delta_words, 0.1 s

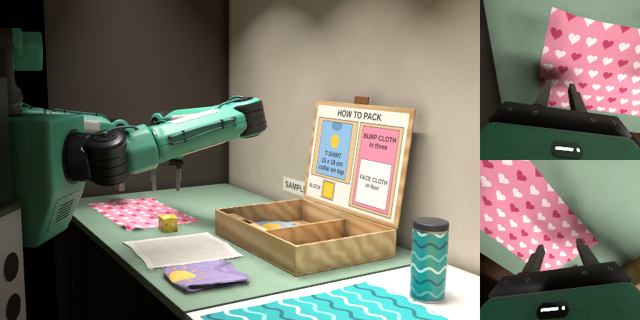R -238 392 1939, 0 100 -1, 100 0 -2, 65. L -425 429 2122, 0 100 0, 48 0 -88, 35. Base. Camera 493, 0 15 99, 100 0 0

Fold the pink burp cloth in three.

R left 6 up 9 away 33 cw 9 tipright 1 close 8 L left 7 up 17 near 22 tipaway 0 B500500500
